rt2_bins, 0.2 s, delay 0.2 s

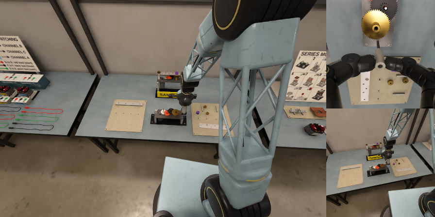R 553 175 1036, 7 1 -100, 99 12 7, 11, tips 0 -19 157, 30 95 176, 0 15 159, -30 95 176. Base. Camera 11 216 1791, 56 10 -82, 17 -99 0

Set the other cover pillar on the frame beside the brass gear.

0 128 128 110 128 128 128 255 128 128 128 128 128 128 128 128 128 128 128 128 128 128 128
